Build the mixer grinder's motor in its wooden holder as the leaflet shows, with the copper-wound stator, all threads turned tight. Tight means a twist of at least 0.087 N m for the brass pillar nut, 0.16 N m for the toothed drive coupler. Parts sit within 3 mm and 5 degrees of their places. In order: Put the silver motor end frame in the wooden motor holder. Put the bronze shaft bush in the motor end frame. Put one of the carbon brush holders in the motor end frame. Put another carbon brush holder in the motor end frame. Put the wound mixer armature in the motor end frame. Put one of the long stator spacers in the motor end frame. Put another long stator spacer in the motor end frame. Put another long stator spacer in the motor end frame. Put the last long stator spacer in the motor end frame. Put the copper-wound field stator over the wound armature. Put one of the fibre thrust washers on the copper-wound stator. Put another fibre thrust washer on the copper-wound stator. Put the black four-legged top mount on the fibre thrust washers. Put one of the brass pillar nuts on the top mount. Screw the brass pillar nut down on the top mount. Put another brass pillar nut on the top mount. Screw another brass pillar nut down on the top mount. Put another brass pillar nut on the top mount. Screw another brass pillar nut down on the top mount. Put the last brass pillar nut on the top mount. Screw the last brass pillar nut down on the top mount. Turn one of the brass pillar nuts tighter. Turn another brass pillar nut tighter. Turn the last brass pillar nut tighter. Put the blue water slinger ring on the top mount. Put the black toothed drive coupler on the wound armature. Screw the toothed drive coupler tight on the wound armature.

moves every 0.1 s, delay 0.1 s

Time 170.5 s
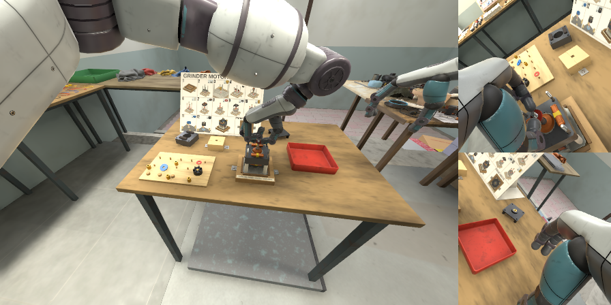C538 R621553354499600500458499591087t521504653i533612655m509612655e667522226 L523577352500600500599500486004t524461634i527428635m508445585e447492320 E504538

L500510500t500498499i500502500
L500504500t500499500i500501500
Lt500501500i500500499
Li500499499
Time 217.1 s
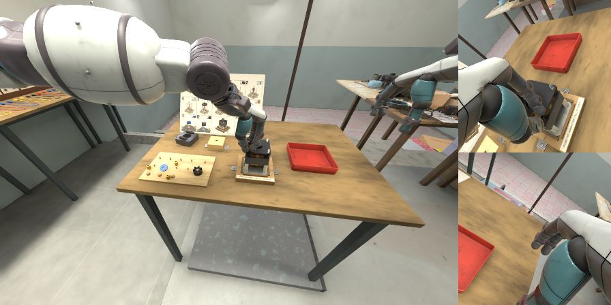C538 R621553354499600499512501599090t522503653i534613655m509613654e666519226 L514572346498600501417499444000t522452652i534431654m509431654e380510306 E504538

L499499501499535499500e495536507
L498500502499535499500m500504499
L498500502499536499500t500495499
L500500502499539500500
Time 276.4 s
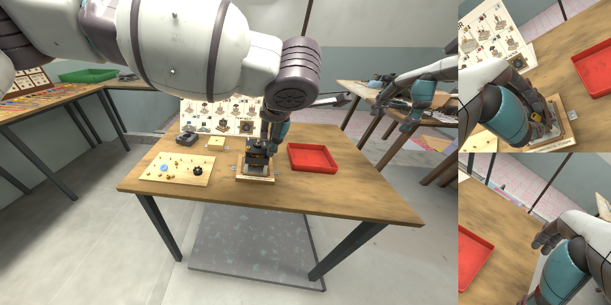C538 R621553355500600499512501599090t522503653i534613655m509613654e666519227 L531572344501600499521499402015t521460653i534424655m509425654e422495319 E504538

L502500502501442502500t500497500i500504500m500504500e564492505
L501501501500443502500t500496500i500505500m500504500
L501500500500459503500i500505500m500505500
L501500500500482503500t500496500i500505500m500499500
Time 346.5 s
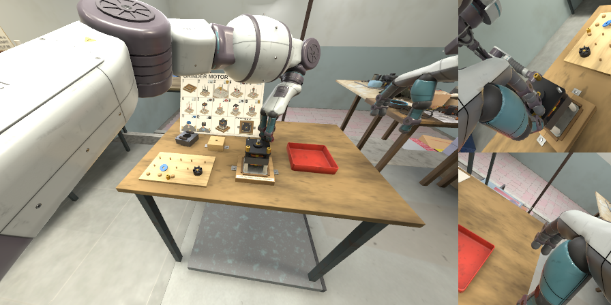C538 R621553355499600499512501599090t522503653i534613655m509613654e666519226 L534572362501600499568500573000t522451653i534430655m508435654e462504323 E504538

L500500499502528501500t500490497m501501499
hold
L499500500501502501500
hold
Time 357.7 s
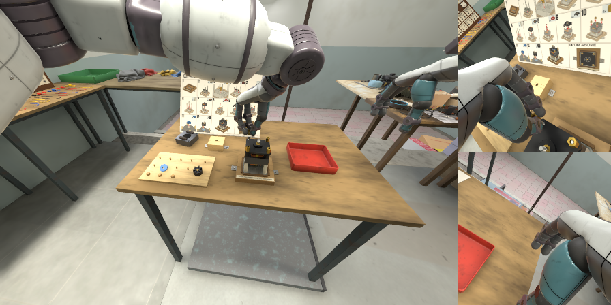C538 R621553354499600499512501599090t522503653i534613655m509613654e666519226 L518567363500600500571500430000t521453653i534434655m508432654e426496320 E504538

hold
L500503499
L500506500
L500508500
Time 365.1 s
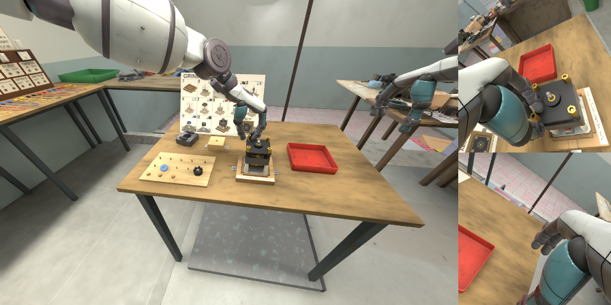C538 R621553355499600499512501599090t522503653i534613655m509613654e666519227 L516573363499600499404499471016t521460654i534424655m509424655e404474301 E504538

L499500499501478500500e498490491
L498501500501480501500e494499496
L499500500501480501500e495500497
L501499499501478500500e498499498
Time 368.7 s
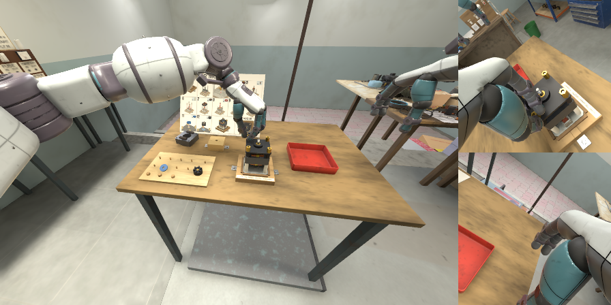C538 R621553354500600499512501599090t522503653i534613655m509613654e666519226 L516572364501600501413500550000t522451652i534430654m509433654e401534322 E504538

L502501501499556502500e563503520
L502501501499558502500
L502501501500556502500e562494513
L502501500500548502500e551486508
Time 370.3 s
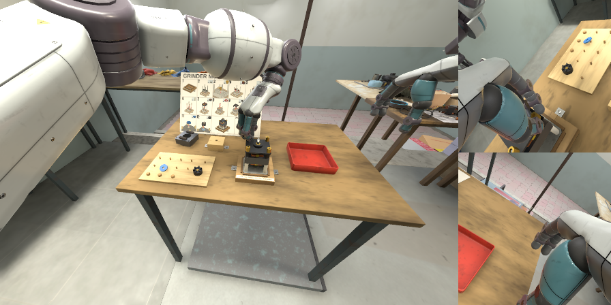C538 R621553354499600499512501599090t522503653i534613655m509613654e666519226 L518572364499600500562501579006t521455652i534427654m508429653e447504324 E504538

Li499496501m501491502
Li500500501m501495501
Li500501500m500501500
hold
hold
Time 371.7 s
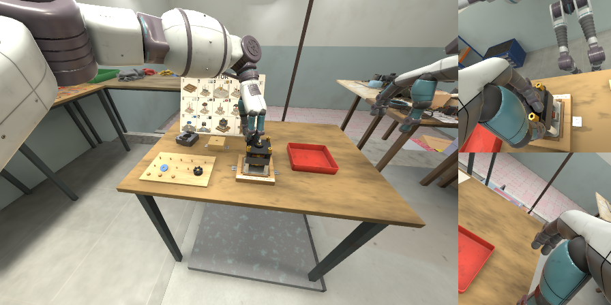C538 R621553355499600499512501599090t522503653i534613655m509613654e666519226 L517572364498600501445498584016t521460653i534424654m509424654e417504321 E504538

L499498498500442498500e447471472
L499498497501443498500e458460467
L499498497501449498500e475454467
L500499498501454498500
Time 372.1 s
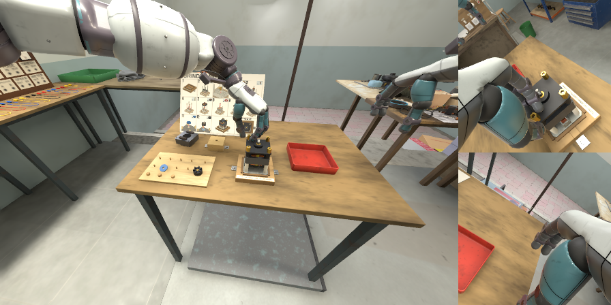C538 R621553355499600499512501599090t522503653i534613655m509613654e666519226 L516572363497600500401498516016t521460653i534424654m509424654e402488309 E504538

L500499499501459498500e508443467
L500500499501468499500e512455474
L499499499501476500500e503478485
L499501499501479500500e495495494
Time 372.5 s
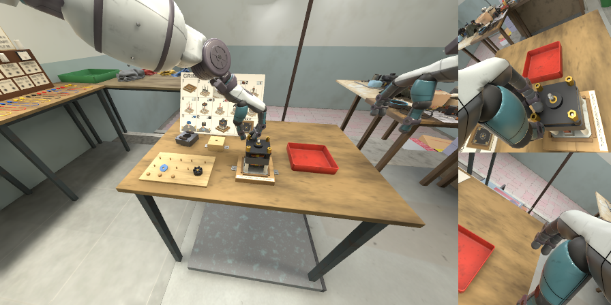C538 R621553355499600499512501599090t522503653i534613655m509613654e666519227 L516572363499600499407499463016t521460653i534424654m509424654e404472299 E504538

L499500500501479500500e493499496
L500500500501479500500e496499497
L500500499501478500500e500499498
L501500499501476501500e503497499
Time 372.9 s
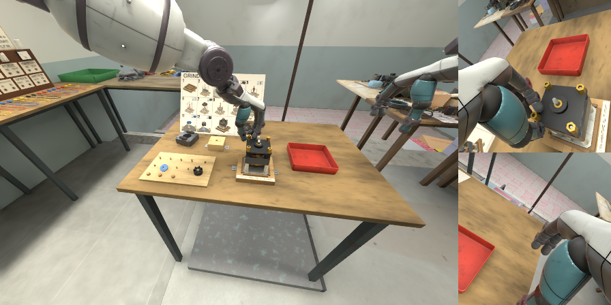C538 R621553354499600499512501599090t522503653i534613655m509613654e666519226 L516572363500600499423499437016t521460653i534424654m509424654e403472298 E504538

L501499499501475501500e507496501
L501500500501474501500e510496502
L501500500501471500500e511503507
L501501500500463501500e512514516
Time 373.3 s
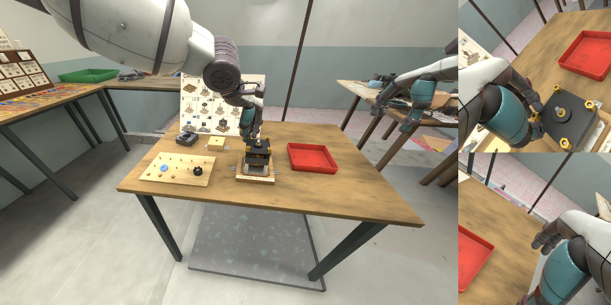C538 R621553355499600499512501599090t522503653i534613655m509613654e666519226 L516572362500600500446500416016t521460653i534424654m509424654e405471299 E504538

L501500501500456501500i500501500m500501500e521518522
L501502501500451501500t500496500i500504500m500504500e532519525
L502501500501449502500e538524528
L502501499500463503500i500504500m500505500e528527525
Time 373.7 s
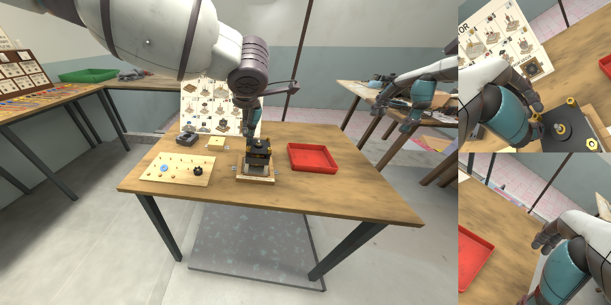C538 R621553355500600499512501599090t522503653i534613655m509613654e666519226 L517572363502600500514500401012t521459653i534426654m509426654e415481309 E504538

L501501499500484503500t500497500i500505500m500505500e512520515
L499501499500496502500t500497500m500500501
Lt500497500i500505500m500499500
Lt500497500i500501500
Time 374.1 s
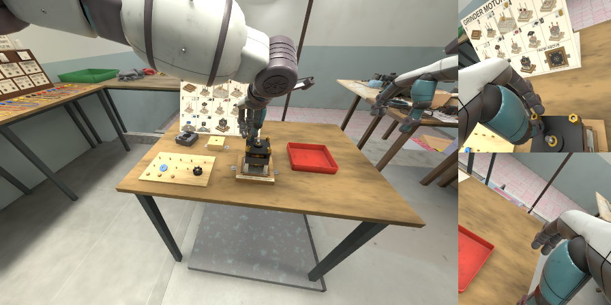C538 R621553354499600499512501599090t522503653i534613655m509613654e666519226 L517572362500600501537501407005t522455653i534430655m509429655e418486313 E504538

L500500499499501501500t500499500i499502499m500503499
L500501499499516500500t500496499i499504498m500505499e475526506
L498501499500537500500t500494498i498506498m500506498e447549507
L495501500500549499500t500493497i499505498
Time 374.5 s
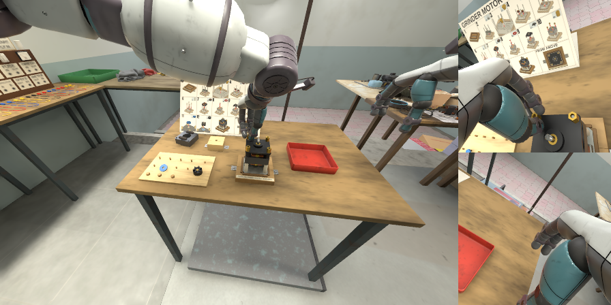C538 R621553354499600499512501599090t522503653i534613655m509613654e666519226 L517572362499600500522500402002t522453653i534431655m509430655e408495315 E504538

L496500499500550499500i499506498m499505498
L497500499500548499500t500494498e454525488
L498500500500543499500
L498500501499539499500
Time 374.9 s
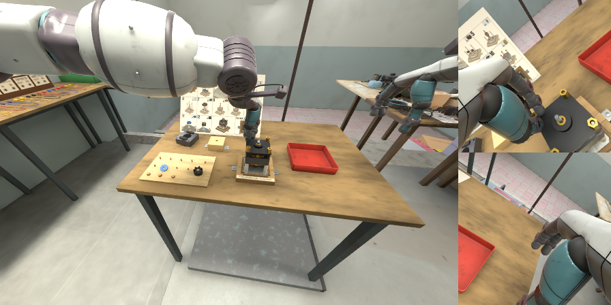C538 R621553355499600499512501599090t522503653i534613655m509613654e666519226 L517572362498600500453500412000t522452652i534431654m508432654e391506311 E504538

L497500501499537499500e480522496
L498500501499537498500
L498500501499536499500
L499500501499536499500
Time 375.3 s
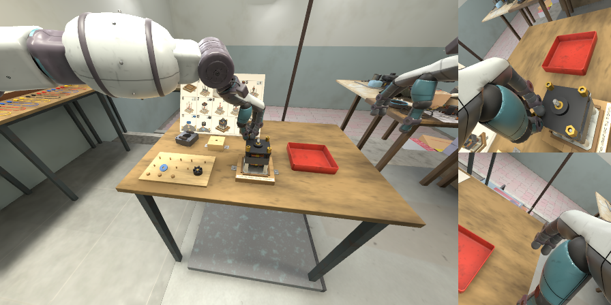C538 R621553354499600499512501599090t522503653i534613655m509613654e666519226 L516572363499600500415499448000t522451652i534432654m508432654e386516311 E504538

L499501501499538499500
L499501501499539499500
L500500502499540500500
L500500502499544501500e532521518
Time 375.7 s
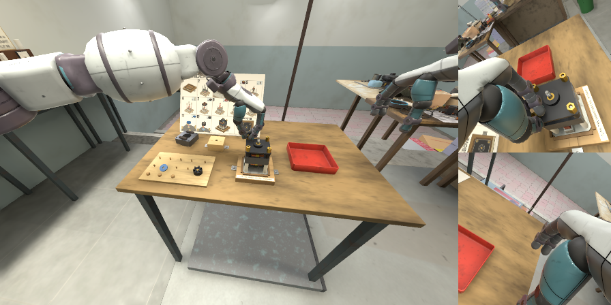C538 R621553354500600499512501599090t522503653i534613655m509613654e666519226 L516572363500600501400500501000t522451652i534432654m508432654e391529317 E504538

L501501502499548501500
L501501502499551501500e551512521
L501501502499554501500
L502500501500557501500e564500519
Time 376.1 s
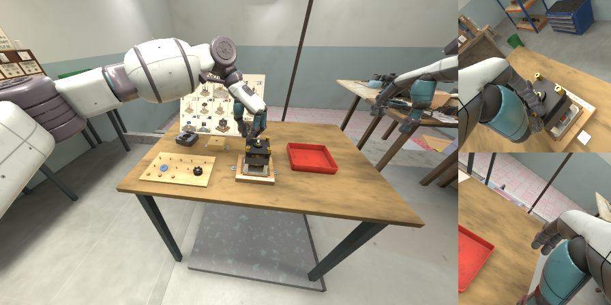C538 R621554355500600499512501599090t522503653i534613655m509613654e666519226 L516572364501600501425500566000t522451652i534432654m508432654e410536325 E504538

L502501501500557502500
L502500500500552502500e556492510
L502500500500544503500t501494498i499504499e544475504
L502500500501540503500e535448497
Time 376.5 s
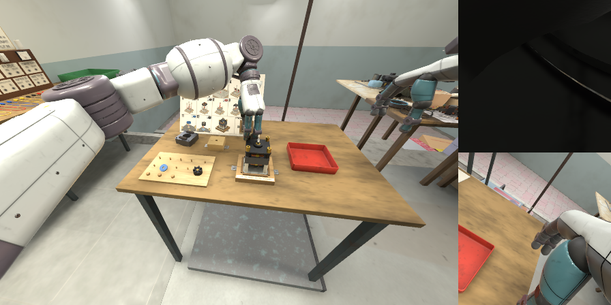C538 R621553354499600499512501599090t522503653i534613655m509613654e666519226 L517572364502600499493501600000t522452652i534432654m508433654e432532329 E504538

Re500499500 L503500499502541502500e536430491
L502500499501544501500e537428486
L501500500501539501500t500496499i499502499m500501500e531447487
L501500500501522502500t500499500i500501500m500501500
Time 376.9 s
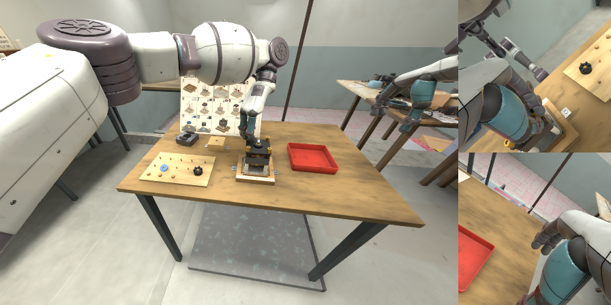C538 R621553355500600499512501599090t522503653i534613655m509613654e666519227 L518572364501600499552500586000t522452652i534432655m508433653e445506325 E504538

L500500500t500501500i500499500m500499500
L500500500501501501500
L500500500t500501500m500498500
Lt500501500i500499500m500498500
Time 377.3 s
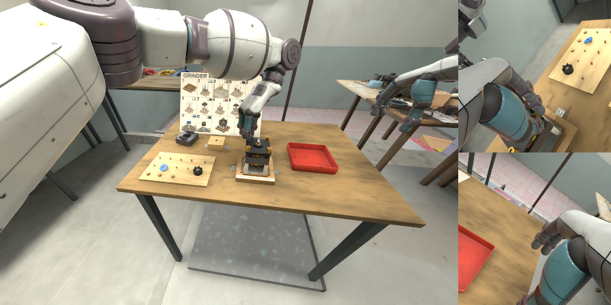C538 R621553354499600499512501599090t522503653i534613655m509613654e666519226 L518572364499600500562501578002t522454652i534431655m508432654e447504324 E504538

Lt499504500i500496500m500495500
Lt499505500i500495500m500494500
Lt500503500i499495499
Lt500501500
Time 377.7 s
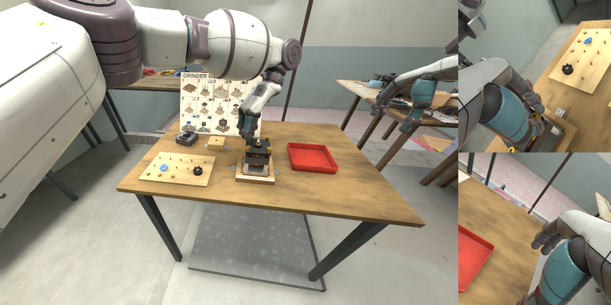C538 R621553354499600499512501599090t522503653i534613655m509613654e666519226 L518572364499600500562501579010t522457652i534426655m508427654e447504325 E504538

Lt500501500i500498500
Lm501499501
Lt500502501
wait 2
L499500500500477500500e492500500
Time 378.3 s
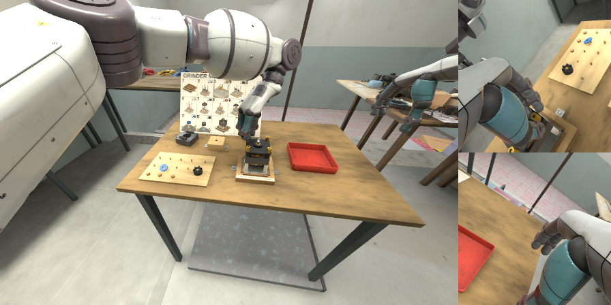C538 R621553354499600499512501599090t522503653i534613655m509613654e666519226 L518572364499600500562501579015t521460653i534424655m509424655e447504325 E504538

L498500500500454500500e478502500
L496500501500443499500e464501499
L496501501500442499500e454499496
L496500500500443499500e446502495
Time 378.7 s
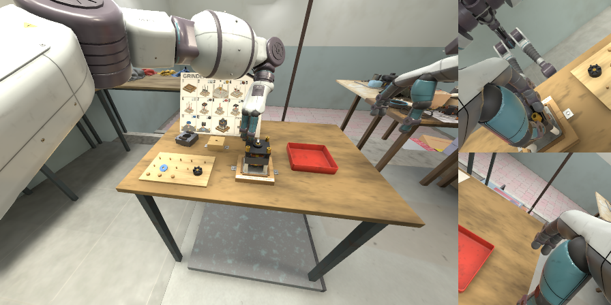C538 R621553354499600499512501599090t522503653i534613655m509613654e666519226 L517572364499600501503499600015t521460653i534424655m509424655e435504324 E504538

L498498499500444499500e439505492
L499499498500444498500m499499500e438497486
L499500498500443498500e442484479
L499499498500443498500e448473473
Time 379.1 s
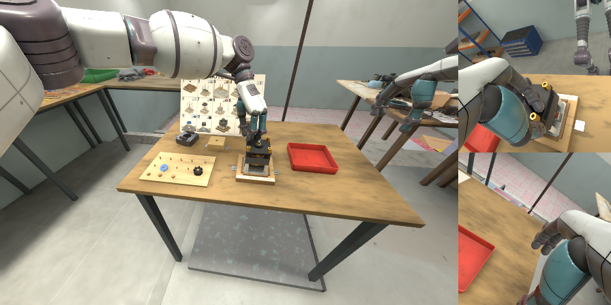C538 R621553354499600499512501599090t522503653i534613655m509613654e666519226 L517573364497600500429498571015t521460653i534424655m509424655e412501318 E504538

L499498498501443498500e457463468
L499498498501448498500e472454466
L500498497501454497500e491446466
L501499498501460498500
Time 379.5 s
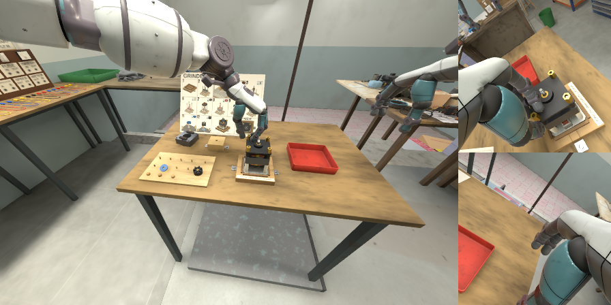C538 R621553355499600499512501599090t522503653i534613655m509613654e666519226 L516573364497600499400498508016t521460653i534424655m509424655e402489309 E504538

L500499498502468499500e512456474
L499500499502475500500e503479485
L499501499501479500500e496494493
L499500500501480500500e495499497
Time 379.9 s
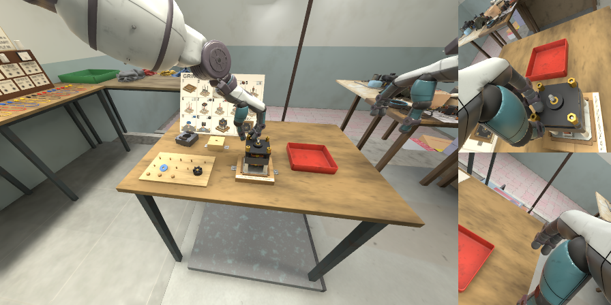C538 R621553355499600499512501599090t522503653i534613655m509613654e666519227 L516572363499600500410499456016t521460653i534424655m509424655e403472299 E504538

L500499500501480500500e496499498
L501499499500478500500e499499499
L501500498500476500500e503497499
L501500500501475500500e507496500
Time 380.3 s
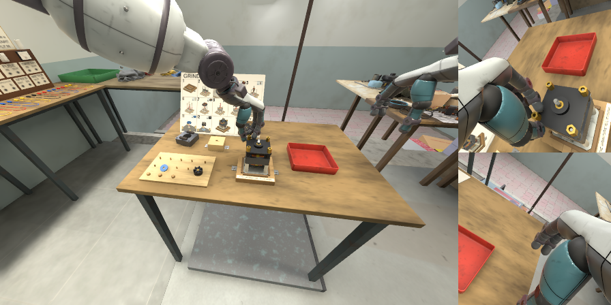C538 R621553355499600499512501599090t522503653i534613655m509613654e666519226 L516572363500600499428499431016t521460653i534424655m509424655e403472298 E504538

L501500500501475501500e510496501
L501500500501472501500e511502506
L501501500501463501500e512513515
L501500500500456501500t500498500i499501500m501501500e519519522
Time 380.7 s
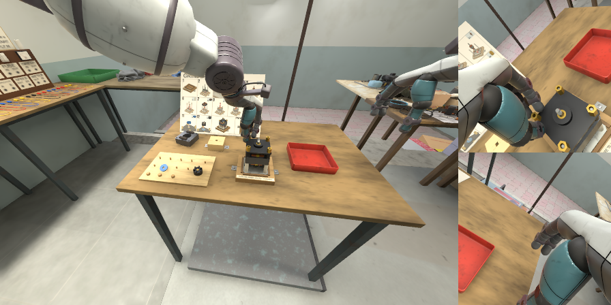C538 R621553354499600499512501599090t522503653i534613655m509613654e666519226 L516572363500600500461500408016t521460653i534424655m509424655e406473301 E504538

L502501500500452501500t500495500i499504500m501505500e530519525
L503500501500449502500t500494500i500505500e537523528
L502501499500461502500t500495500i500505500m500505500e530526525
L501502498500482502500t500500499i500505500m500506500e513521516
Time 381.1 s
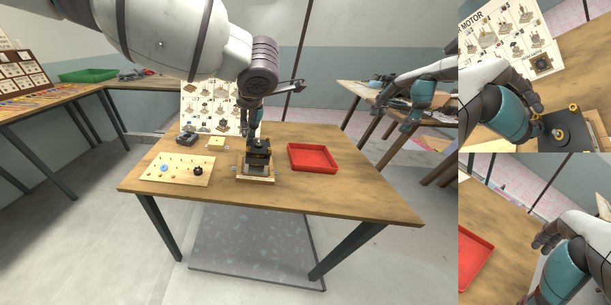C538 R621553355500600499512501599090t522503653i534613655m509613654e666519226 L517572363501600500529500404008t521456654i534428655m510428655e417483312 E504538

L499501498500495502500t500501500i500505500m500501500
Li500505500
Lt500498500i500501500m499502499
Lt500494498i499502498m499504498
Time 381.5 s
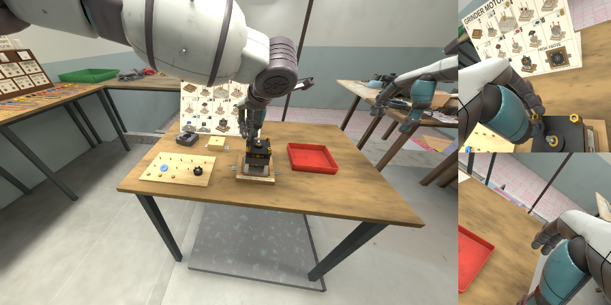C538 R621553355500600499512501599090t522503653i534613655m509613654e666519226 L517572363500600501537500407005t521456654i534431656m509430655e418486313 E504538

L500501499499515501500t501491497i498504498m499506498e478524506
L499501499499536500500e449548507
L495501500500548499500t500497499m500504499
L495501500500550499500t500496499i499505498
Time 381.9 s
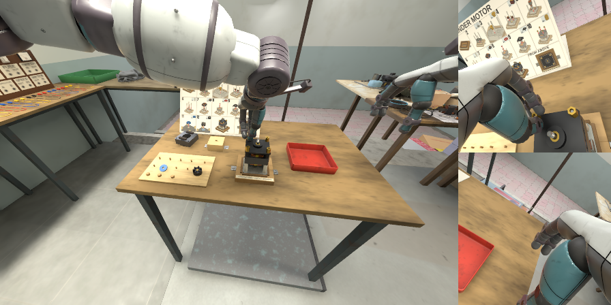C538 R621553354499600499512501599090t522503653i534613655m509613654e666519226 L517572362499600500505500400000t522452652i533431655m508433654e403499314 E504538

L497501499500548499500t499495499
L498501500500543499500i499506498e464522490
L497501500499539499500m500503498
L498501500499538499500t500494498m500504498
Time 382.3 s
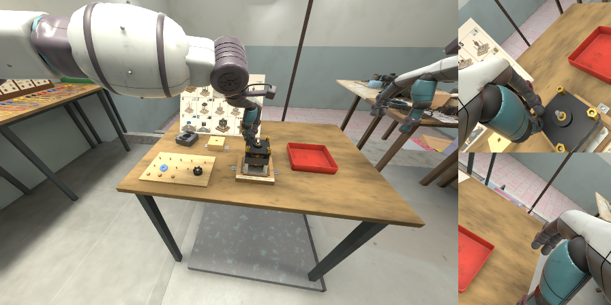C538 R621553354499600499512501599090t522503653i534613655m509613654e666519226 L516572362498600501443500418000t522452652i534430655m509433654e389508311 E504538

L498501501499537499500i499507498
L498501501499536499500
L499501501499536499500
L499501501499537499500
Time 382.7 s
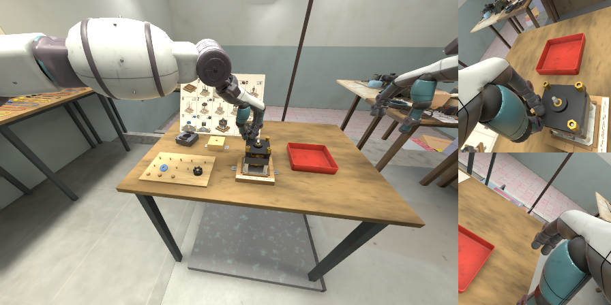C538 R621553355499600499512501599090t522503653i534613655m509613654e666519226 L516572363499600501409499458000t522451652i535431655m509433654e386519312 E504538

L499501501499539499500
L499501501499540500500
L500501501499544501500e531522518
L500501501499548501500
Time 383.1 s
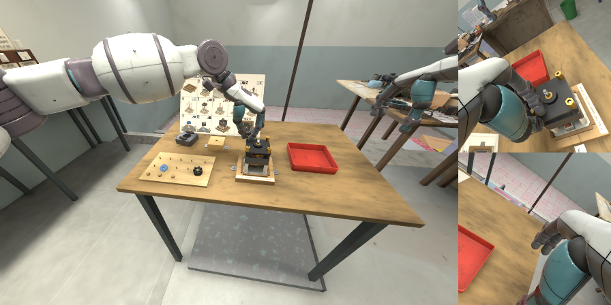C538 R621553355500600499512501599090t522503653i534613655m509613654e666519226 L516572363500600501401500514000t522451652i535431655m509433654e394531318 E504538

L501501501498552501500e550514521
L501501501499554501500e558506521
L501501501499557502500
L501501501500558502500e564497515
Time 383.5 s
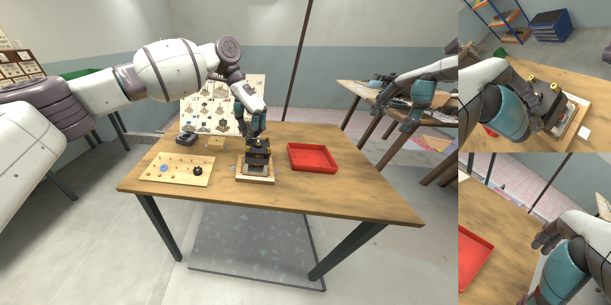C538 R621553354500600499512501599090t522503653i534613655m509613654e666519226 L516572364501600501430500572000t522451652i535431655m509433654e409535325 E504538

L502501500500553502500
L501501500500545502500e544478505
L501501500500540502500e537450499
Re500500500 L502500500501541502500e535431492
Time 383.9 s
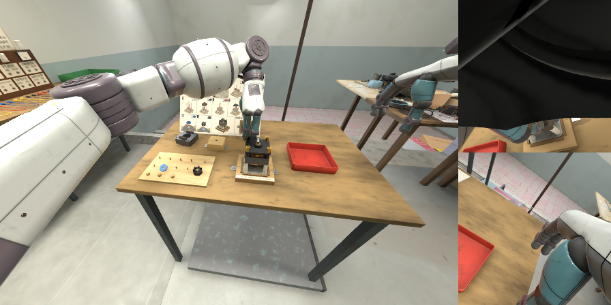C538 R621553354499600499512501599090t522503653i534613655m509613654e666519226 L517572364502600499506501600000t522452652i534432655m509434654e435526329 E504538

L501500500502544502500e537429487
L501500500501540501500t500496499i499503499m500502499e530445486
L500500500500524501500t500499500i500501500m500501500
Lt500501500i500499500m500499500
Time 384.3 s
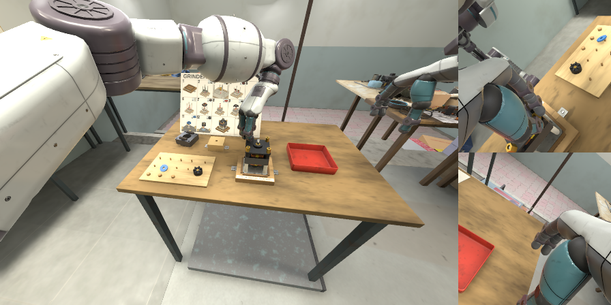C538 R621553355499600499512501599090t522503653i534613655m509613654e666519227 L517572364500600499560500580000t522453653i534432655m509434653e446505325 E504538

hold
Lt500501500i500499500m500498500
Li500499500m500498500
Lt500504500i500496500m500495501
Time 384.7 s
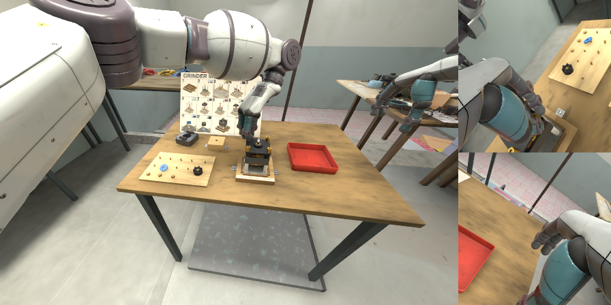C538 R621553355499600499512501599090t522503653i534613655m509613654e666519226 L518572364499600499562501579002t522454653i535431655m509434653e447505325 E504538

Lt500507500i500492500m500490501
Li499493500m501489501
Lt500503500i499496499m501490500
Li499500500m500497500
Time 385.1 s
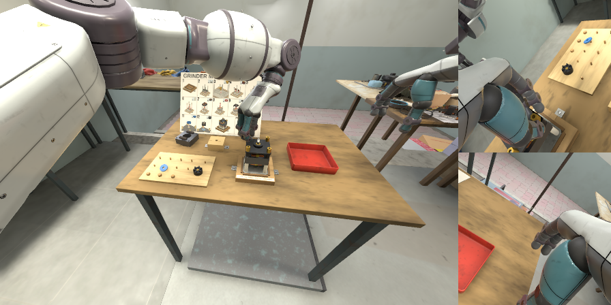C538 R621553354499600499512501599090t522503653i534613655m509613654e666519226 L517572364499600500562501579017t522461653i534424655m509423654e447505325 E504538

Lm500501500
Lm500503500
hold
hold
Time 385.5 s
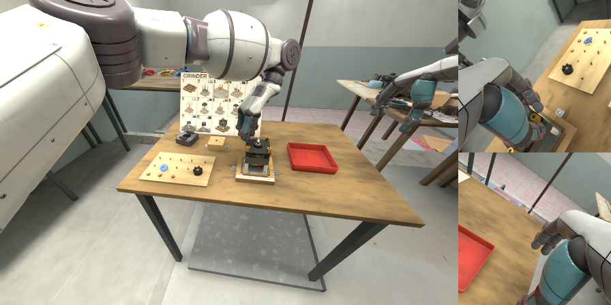C538 R621553354499600499512501599090t522503653i534613655m509613654e666519226 L518572364499600500562501579017t522461653i533424655m509423654e447505325 E504538

L500500500501477500500e492500500
L499500500501454500500e480500500
L497499501500443500500e466501499
L496499501499442499500e457498497
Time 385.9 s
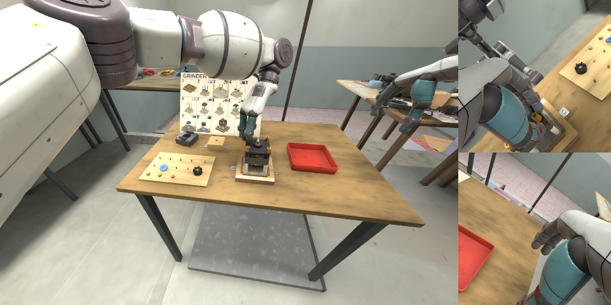C538 R621553354499600499512501599090t522503653i534613655m509613654e666519226 L517572364499600501524499597016t522461653i533424655m509424654e439504325 E504538

L496500500499443499500
L497499499500444498500e438505492
L499499498500444498500e435501486
L499500498500443498500m499499501e441487480
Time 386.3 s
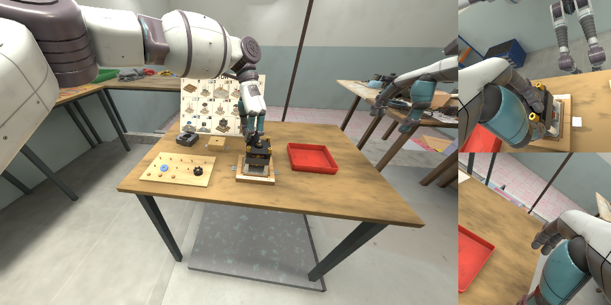C538 R621553355499600499512501599090t522503653i534613655m509613654e666519226 L517572364498600501445498584016t522461653i533424655m509424654e417504321 E504538

L499499498501443498500e447472472
L499498497501443498500e458462468
L499499497501448498500e474455467
L500498498501454498500e493446467
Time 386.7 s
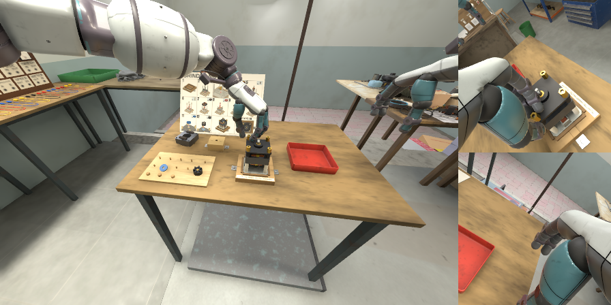C538 R621553354499600499512501599090t522503653i534613655m509613654e666519226 L516572363498600499401498516016t522461653i533424655m509423655e402488309 E504538

L501500499501460498500
L500499499501468499500e512455474
L499500499501476500500e504478485
L499500499501479500500e496494493
